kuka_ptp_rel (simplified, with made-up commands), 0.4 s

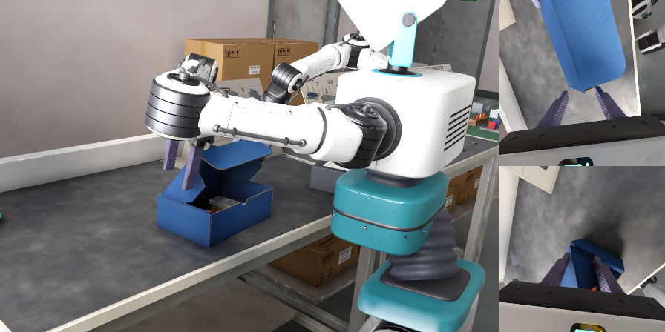R joints 109 28 -104 116 -100 70 -12, 464 -44 928, 37 13 -92, -90 -19 -39, 60. L joints 107 56 -97 117 90 -78 -42, 468 206 956, 28 -12 -95, -93 22 -30, 68. Torso joints 312. Base. Camera -281 1076 1350, 52 -80 -30, -83 -56 7

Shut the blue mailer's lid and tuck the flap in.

R: PTP_REL {A1 0.10, A2 0.01, A3 0.08, A4 0.00, A5 0.14, A6 0.08, A7 -0.04}
R: GRIP(59.8)
L: PTP_REL {A1 6.72, A2 -8.31, A3 1.17, A4 -12.43, A5 14.70, A6 -15.18, A7 4.24}
SET_torso({t1 -0.9})
